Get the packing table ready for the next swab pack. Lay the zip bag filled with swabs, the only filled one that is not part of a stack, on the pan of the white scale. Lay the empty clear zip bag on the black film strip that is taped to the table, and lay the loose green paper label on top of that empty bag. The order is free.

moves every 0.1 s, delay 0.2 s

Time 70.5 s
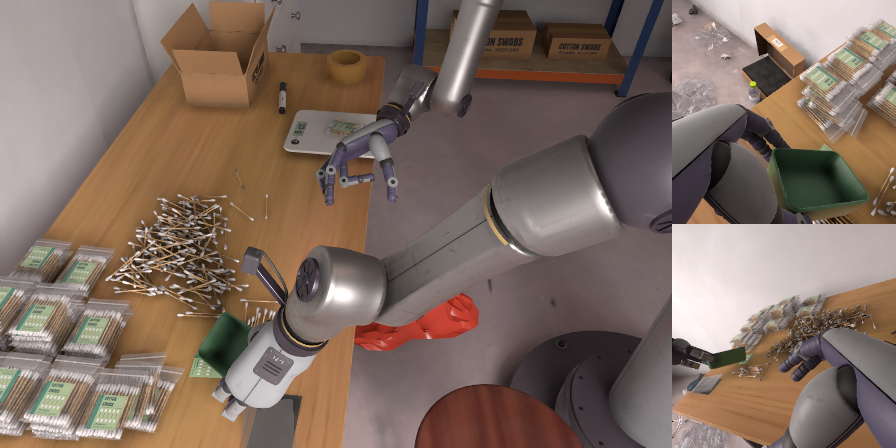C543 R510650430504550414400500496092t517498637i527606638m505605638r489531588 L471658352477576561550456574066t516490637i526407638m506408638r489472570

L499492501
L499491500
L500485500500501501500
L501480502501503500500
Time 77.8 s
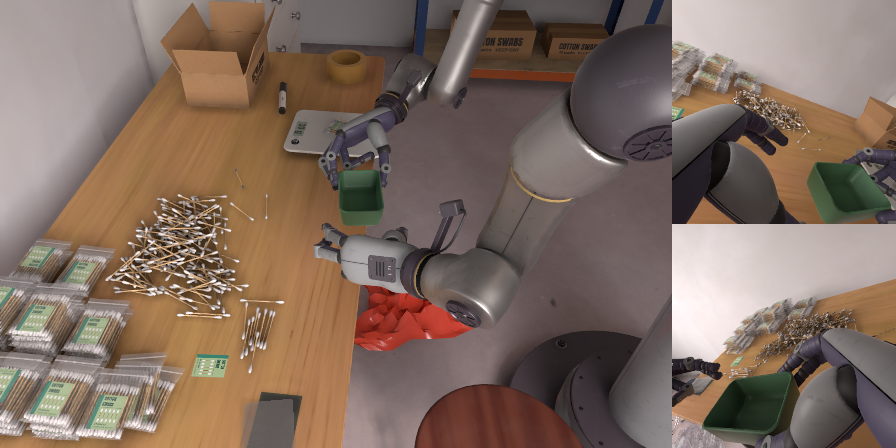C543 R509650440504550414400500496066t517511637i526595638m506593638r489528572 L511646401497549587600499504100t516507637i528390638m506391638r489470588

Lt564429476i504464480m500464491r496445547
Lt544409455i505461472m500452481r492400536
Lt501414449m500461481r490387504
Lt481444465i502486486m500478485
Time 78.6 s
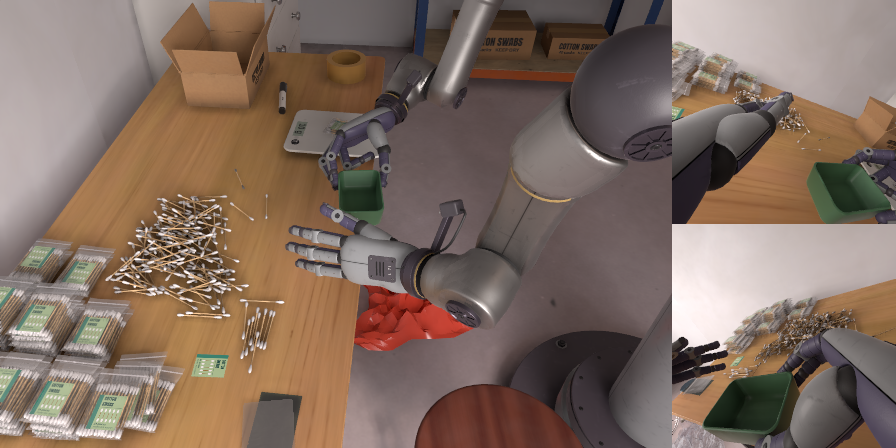C543 R509650440504550414400500496066t517511637i526595638m506593638r489528572 L511646401497549587600499504035t568390584i533343608m505334616r479347614

Lt475520517i498521516m500626470r511620485
Lt476518512i498521513m500591445r508605451
Lt482509503m500536457r504556447
Lt491503499m500507485
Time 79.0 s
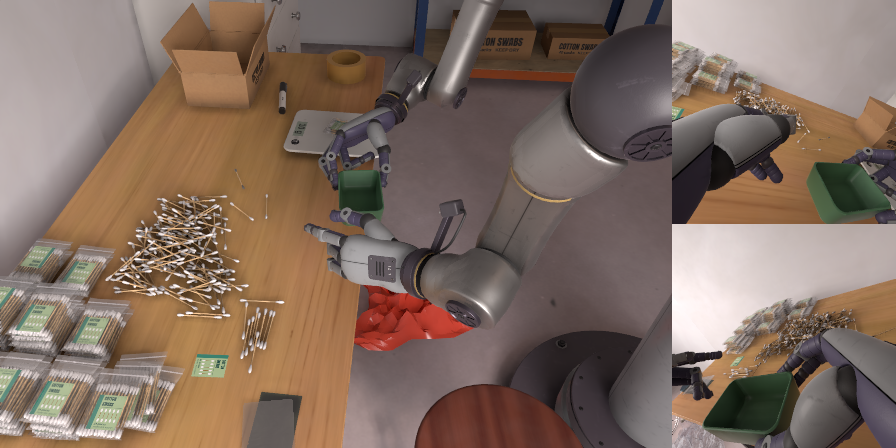C543 R509650440504550414400500496066t517511637i526595638m506593638r489528572 L511646401497549587600499504000t549407603i530366628m505454620r488444625

Lt498502500m500502491r500503489
R501500502500501500500 Lt500502500r500501493
R503499513498506498500
R506498526496512497500
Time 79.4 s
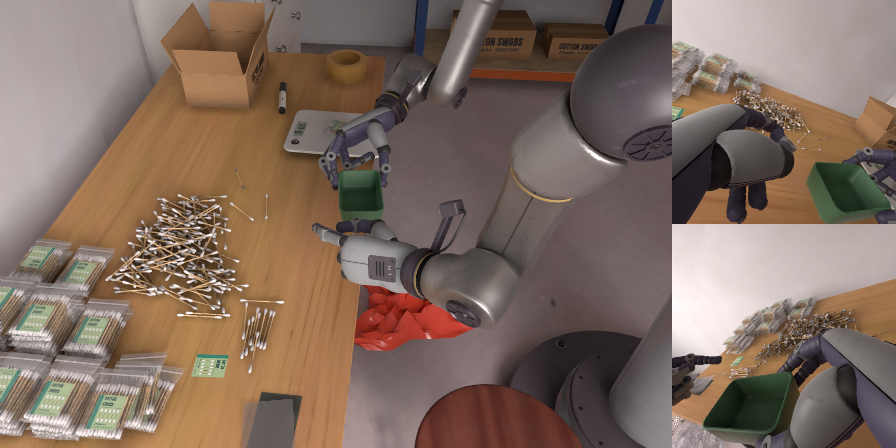C543 R509650440504550414400500496066t517511637i526595638m506593638r489528572 L511646401497549587600499504000t536413604i529375632m505472588r490475581

R508497533495516496500
R509497535495517495500
R509496538495517496500
R508496537496517496500
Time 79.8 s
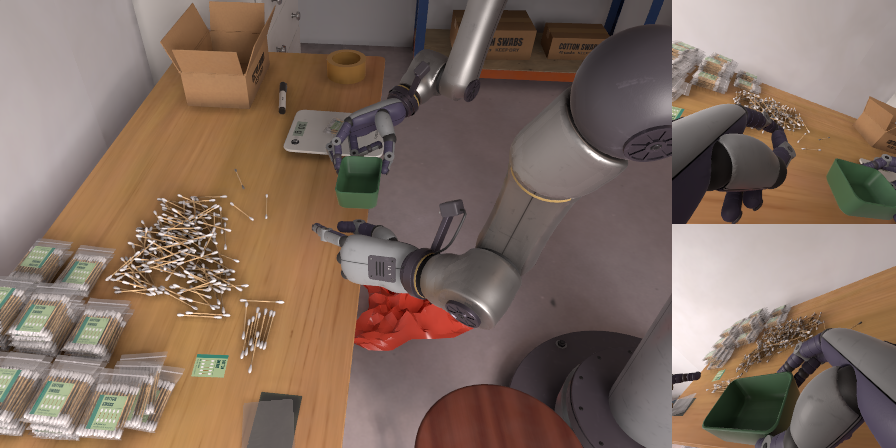C543 R511649451489545411401506515066t517511637i526595638m505593638r489528572 L511646401497549587600499504000t536414604i529375632m505472583r489476577

R509496538497518496500
R509496538499518496500
R509496538500518496500
R509495538500518496500
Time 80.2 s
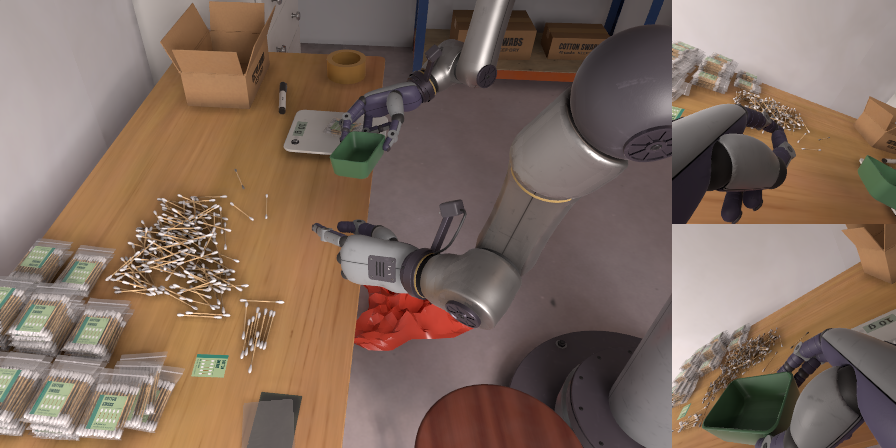C543 R514647468468542415409513540066t517511637i526595638m505593638r489528572 L511646401497549587600499504000t536414604i529375632m506472583r489476577

R510495539501518496500
R509496539501518496500 L499501499499499501500
R509495539502518497500 L493502492494499503500
R508495538503518498500 L487503486489499506500
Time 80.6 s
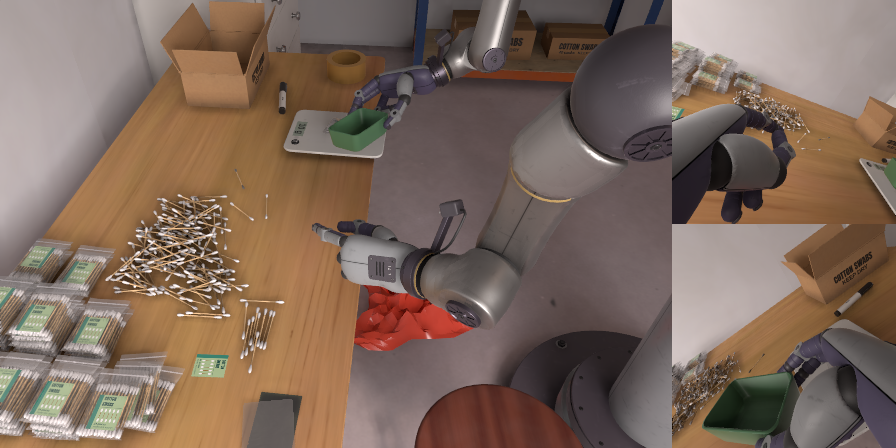C543 R517645486449545427425517564066t517511637i526595638m505593638r489528572 L511646401497550587600499504000t536414604i529375632m505472583r489476577

R507496538504518498500 L483504482485499508500
R504496540505518498500 L482504481484499508500
R501497539505518498500 L482504481484499508500
R498499539506518499500 L481506481483499507500
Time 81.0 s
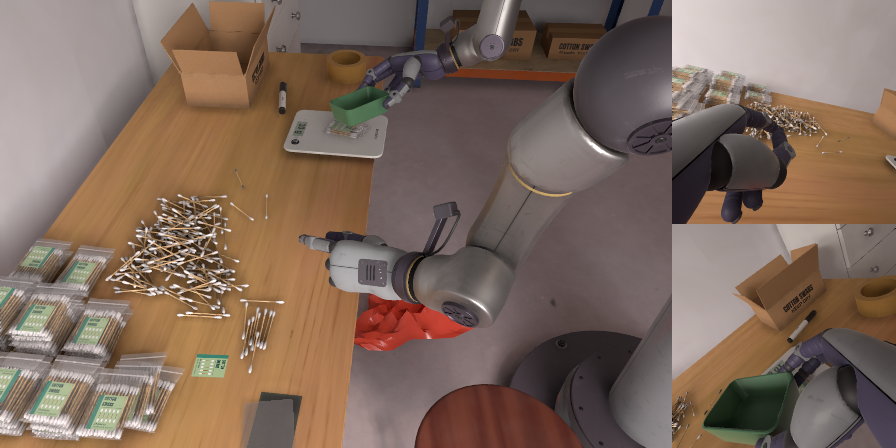C543 R519643504433550445445516582066t517511637i526595638m505593638r489528572 L505648394490563577599509505000t536414604i529375632m506472583r489476577

R494502539506518500500 L480506480483499507500
R492503538506518500500 L481505480483500506500
R492503537506518501500 L480506478483499506500
R492503536505518502500 L478506478483499506500
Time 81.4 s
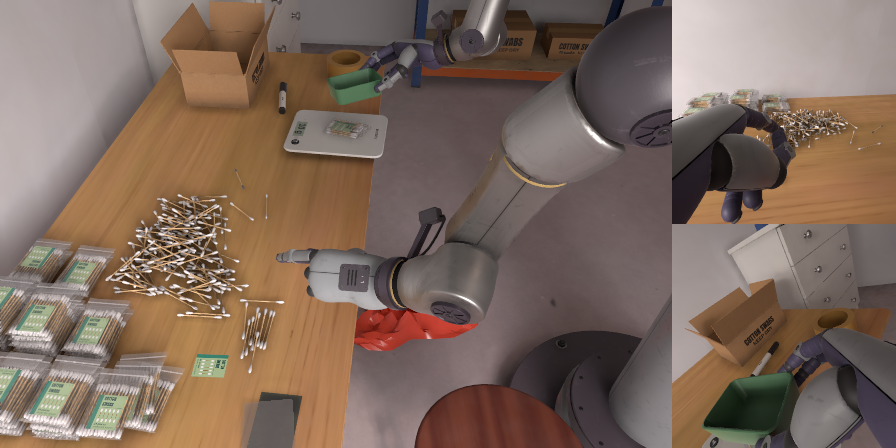C543 R517644522422554469470509595066t517511637i526595638m505593638r489528572 L496651385482579559598520502000t536414604i529375632m506472583r489476577

R492505534504518503500 L478508477483499505500
R491508533504517504500 L477508476483499505500
R492517528504514504500 L475509475482499505500
R493528521503511503500 L474509474482499505500
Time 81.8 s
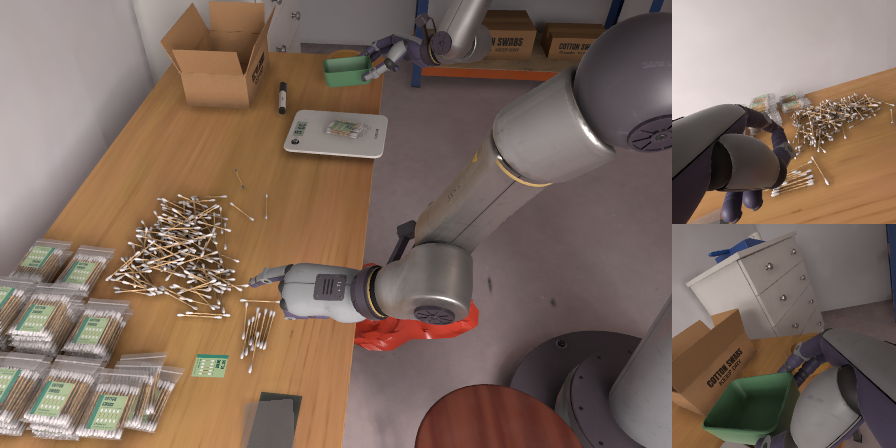C543 R514646539415552495496502600066t517511637i526595638m505593638r489528572 L487655373475590537596528497000t536414604i529375632m506472583r489476577

R495535512502507502500 L473511473483499505500
R496537504 L473515472485499505500
R497531500 L480521479489499503500
R498522499 L489526488493500502500
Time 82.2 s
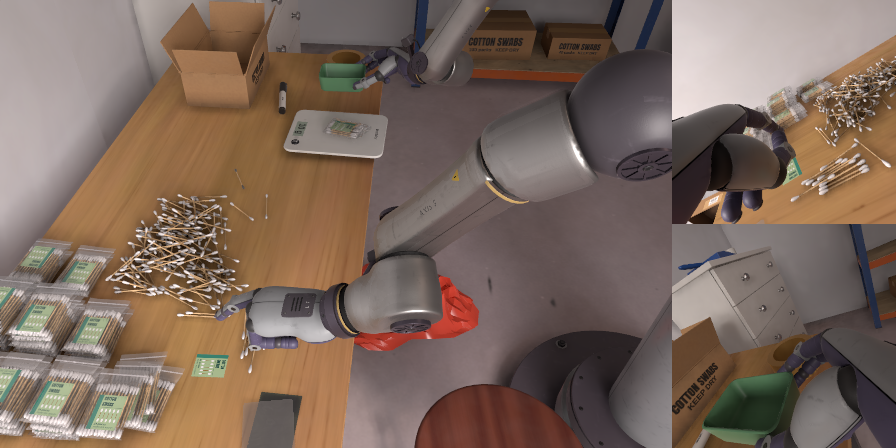C543 R511658548413549509510499600066t517511637i526595638m506593638r489528572 L475660360468594513594533490000t536414604i529375632m506472583r489476577

R499515500 L495526495
R500512499 L499521498
R500506500 L500511500
R500502500
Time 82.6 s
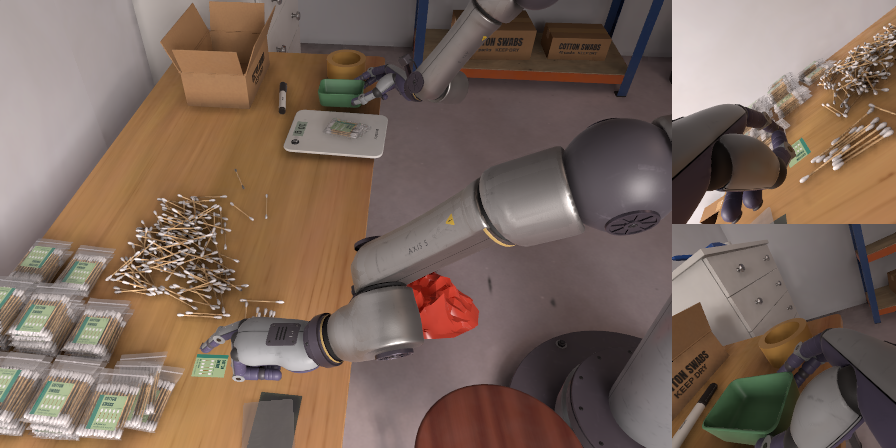C543 R510667548413549509510499600066t517511637i526595638m506593638r489528572 L470670355467594505593534488000t536414604i529375632m505472583r489476577

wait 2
Rt500518498i500492500m500490499r500500499
Rt500506500i500497500m500497500
Rt500499500i500501500m500501500r500500501
Rt500499500i500501500m500501500r500500501
Rt500498500i500502500m500502500
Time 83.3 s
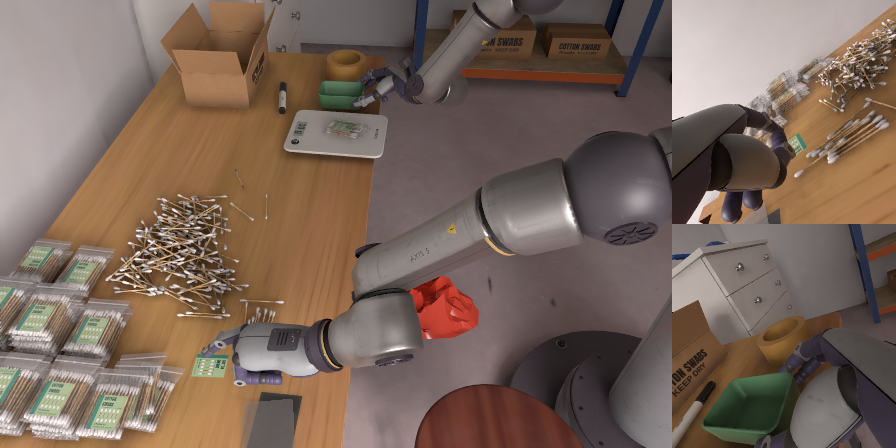C543 R510668547413549509510499600068t517510637i527595638m505594638r489528571 L470672355466594504593534488000t536414604i529375632m506472583r489476577

Rt500498500i500502500m500502500
Rt500494500i501506500m500507500r500500503
Rt500491500i501508500m500509500r500501509
Rt499492500i501506500r500502510
Ri500502500r500502510
Rr500502508
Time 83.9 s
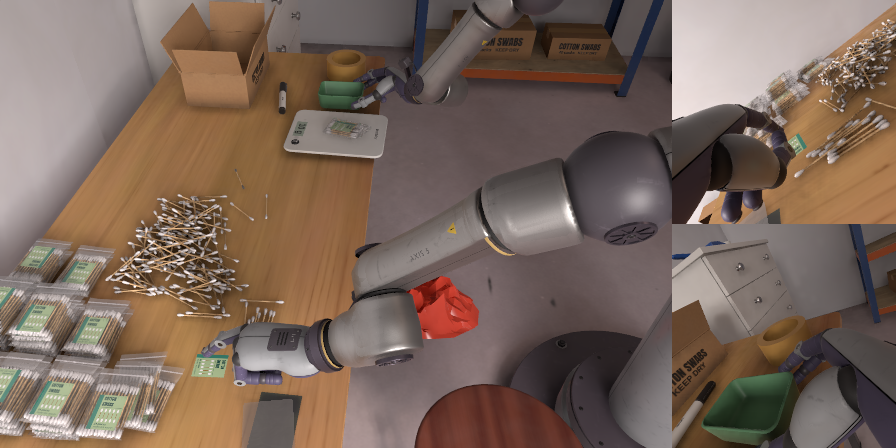C543 R510668547413549509510499600084t517502637i527603638m506602638r489528577 L470672355466594504593534488000t536414604i529375632m506472583r489476577

Rr500501506
hold
hold
hold
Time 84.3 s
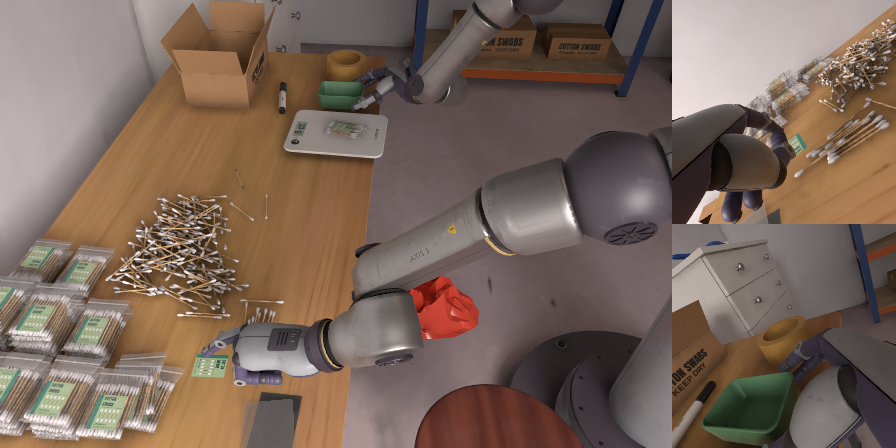C543 R510668547413549509510499600089t516499637i527604638m505604638r489530587 L470672355466594504593534488000t536414604i529375632m505472583r489476577

hold
R501500500
R508496499
R515491498
R518488498
R518488497
R519485498
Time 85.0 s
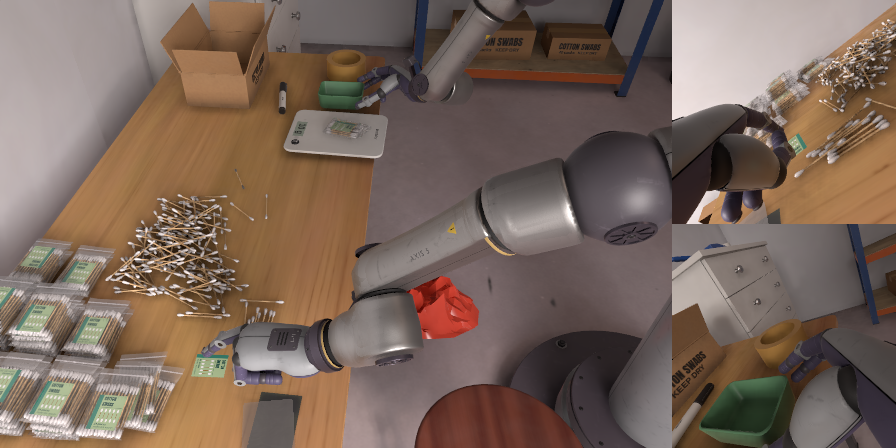C543 R514666547413549509510499600089t516499637i527604638m506604638r489530588 L470672355466594505593534488000t536414604i529375632m506472583r489476577

R519480498r500500501
R517475498
R515471498
R511476499
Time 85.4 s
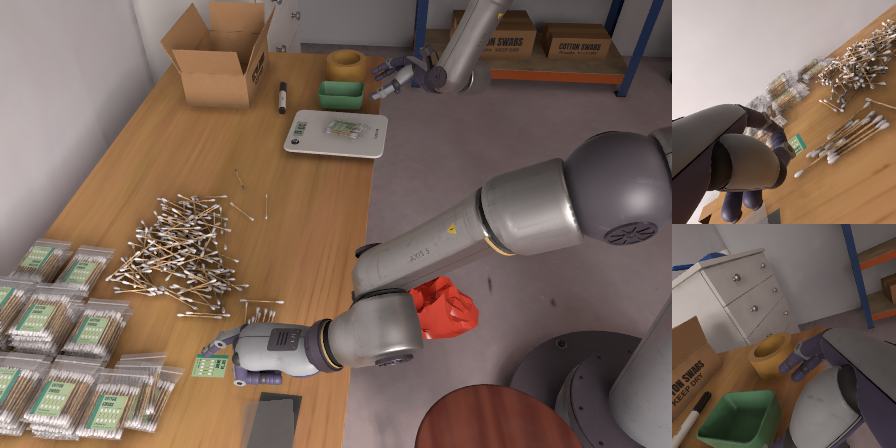C543 R522659546413549509510499600089t516499637i527604638m505604638r489530588 L470672355466594505593534488000t536414604i529375632m506472583r489476577

R507483499
R504492500
R501497500500500500500
R500500500
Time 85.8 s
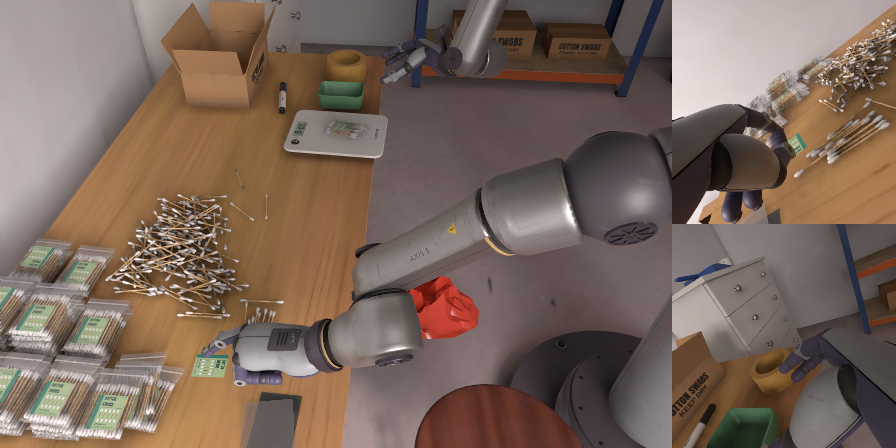C543 R527649545413549509510499600089t516499637i527604638m506604638r489530588 L470672355466594505593534488000t536414604i529375632m506472583r489476577

hold
L500501500
L500508500
L500514499
L500515499
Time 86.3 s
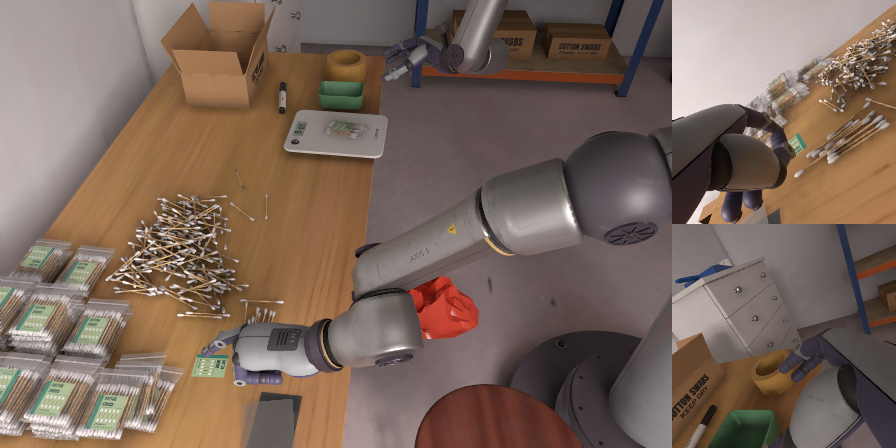C543 R528648546413549509510499600089t516499637i527604638m506604638r489530588 L470672355466594504593534488000t536414604i529375632m506472583r489476577

L500513500
L501509500
hold
hold
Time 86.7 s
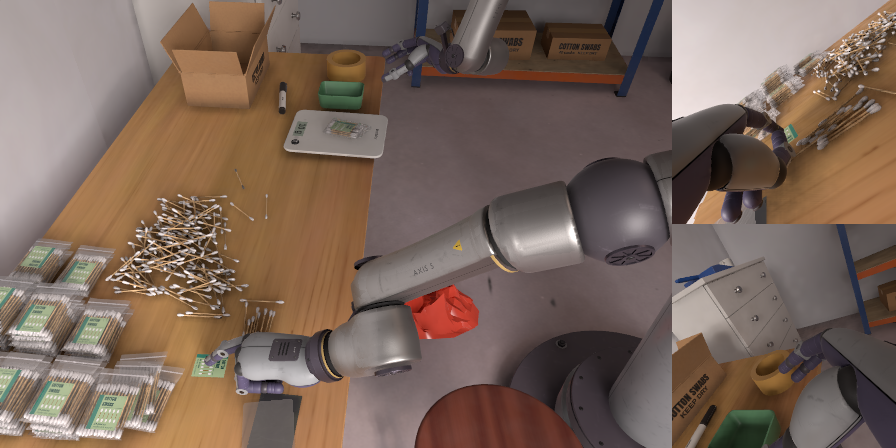C543 R528648546413549509510499600089t516499637i527604638m505604638r489530588 L471678355467594505593534488000t536414604i529375632m505472583r489476577

hold
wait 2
L500501500
hold
L500501500
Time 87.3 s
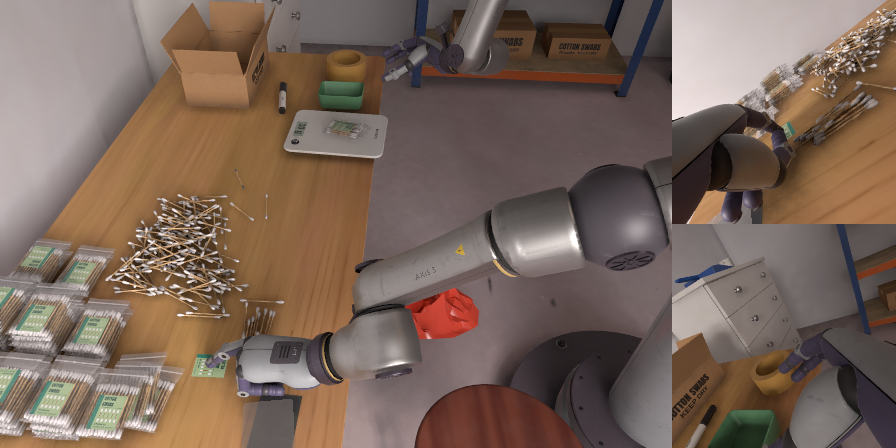C543 R528648546413549509510499600089t516499637i527604638m505604638r489530588 L471679355466594504593534488000t536414604i529375632m506472583r489476577

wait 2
Li500501501
hold
L503500496499499499500i500502501
L507499488499498498500
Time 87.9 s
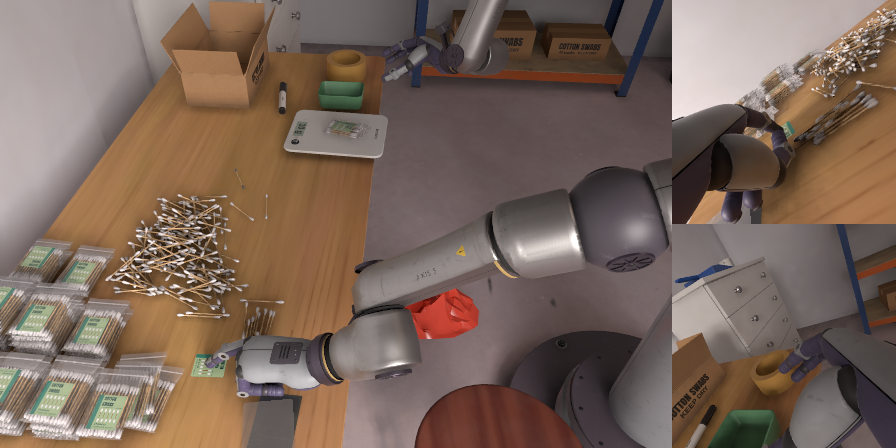C543 R528648546413549509510499600089t516499637i527604638m506604638r489530588 L471679355466594504593534488000t536414604i530375632m505472583r489476577

L511499483500498496500i500503501
L512499482500498496500
L515499485499497495500
L518499491499495494500i500503501
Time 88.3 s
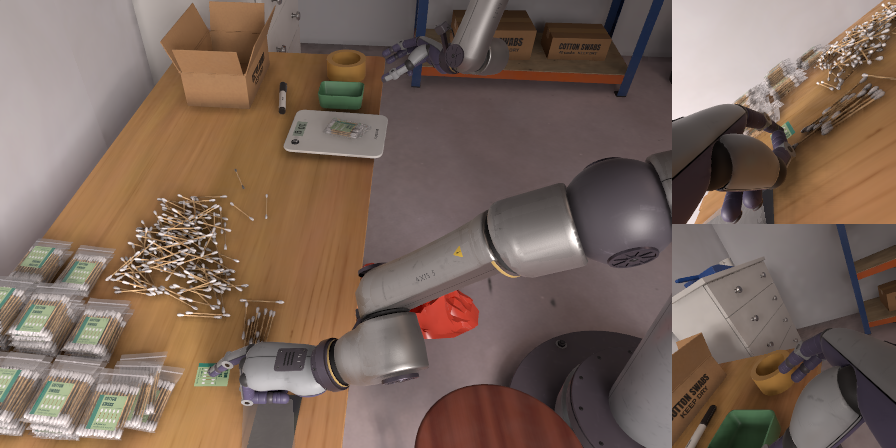C543 R528648546413549509510499600089t516499637i527604638m505604638r489530588 L473679351468595503594532490000t536414604i530375632m505472583r489476577

L522498497500494494500
L524498503500493494500
L526499505499493495500i500504502
L527500506499496497500
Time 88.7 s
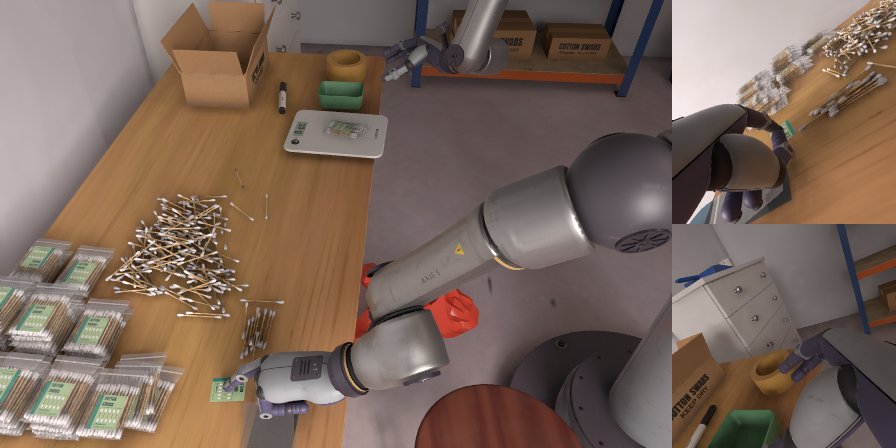C543 R528648546413549509510499600089t516499637i527604638m506604638r489530588 L481678347474597501596526496000t536414604i530375632m505472583r489476577

L529500505500498498500i500505502
L530500503500499498500
L529499502
L528500502499502499500
